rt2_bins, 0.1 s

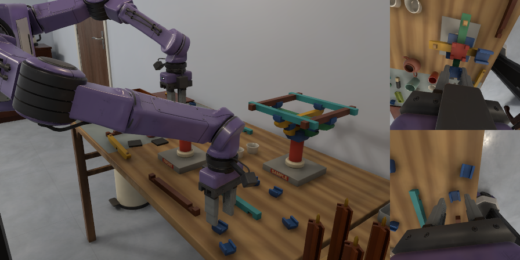R 530 -444 850, 0 0 -100, -91 -42 0, 45. L 550 -15 973, 0 0 -100, -96 -29 0, 27. Base. Camera 272 -1027 1304, 30 88 -36, 95 -32 0

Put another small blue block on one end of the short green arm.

0 128 128 125 128 128 128 132 128 128 128 128 128 128 205 128 128 128
